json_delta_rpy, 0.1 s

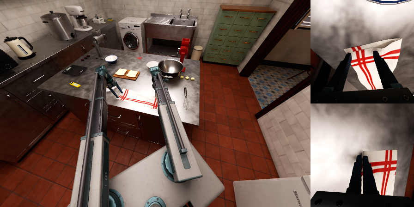R 539 -375 21, -35 -2 -94, -68 69 24, 3. L 749 -78 23, -30 -23 -92, 55 -83 3, 52. Camera 28 -38 700, 54 -31 -78, -49 -87 0

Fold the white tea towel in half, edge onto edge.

{"right": {"grip": 0.00}, "left": {"position": {"x": 0.4, "y": 0.2, "z": 1.5}, "rotation": {"roll": -0.3, "pitch": 0.6, "yaw": 0.0}}}
